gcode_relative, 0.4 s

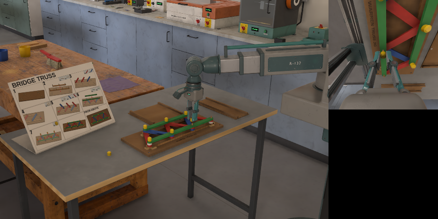R 446 423 84, 0 0 -100, 100 0 0, 14. Base. Camera -697 1589 790, 69 -61 -38, -66 -75 1

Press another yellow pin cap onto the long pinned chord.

G91 G1 X0.0 Y0.2 Z-2.8 A0.0 B0.0 C0.0 S0.0
